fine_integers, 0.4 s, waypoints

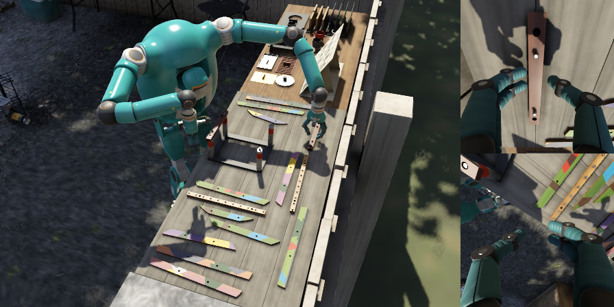R 420 -185 952, 0 1 -100, 96 -29 0, 32, tips 0 -25 145, 12 24 146, -12 24 146. L 509 439 760, 0 0 -100, -83 -56 0, 31, tips 0 24 145, 12 -24 146, -12 -23 146. Base. Camera 1601 -770 2134, -61 40 -69, 56 82 -2
41960,-18540,95190,-25249,-18643,-105,3226,0,-2519,14514,1152,2408,14614,-1151,2426,14639,50948,43881,75965,27749,-14702,-19,3094,0,2445,14498,1151,-2373,14632,-1152,-2345,14648,0,0,0

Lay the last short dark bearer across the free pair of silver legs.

41965,-18536,95198,-25248,-18644,-107,3284,0,-2550,14521,1152,2447,14606,-1152,2465,14632,51147,44040,73914,27878,-14427,-54,3186,0,2553,14492,1152,-2403,14673,-1152,-2425,14639,3,-21,1
